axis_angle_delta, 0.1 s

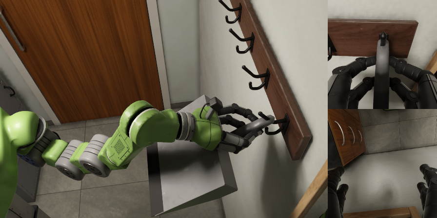R 676 -261 1199, 0 1 -100, 11 99 1, 126, tips 18 -74 147, 18 74 147, -18 74 147, -18 -74 147. L 733 -30 1639, 93 3 -37, 3 -100 -1, 15, tips 19 15 145, 18 -15 145, -18 -6 143, -18 4 143. Camera 560 -407 2248, -2 61 -79, 99 -9 -10

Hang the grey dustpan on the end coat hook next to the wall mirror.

right position: 0.0 0.0 0.0; rotation: -0.96 -0.26 0.12 0.1
left position: 0.2 0.0 -0.2; rotation: -0.05 -1.00 0.00 2.0; gripper: 0.1; thumb: 0.0 -0.2 -0.1; index: 0.0 0.3 -0.1; middle: 0.0 0.2 -0.1; ring: 0.0 -0.2 -0.1
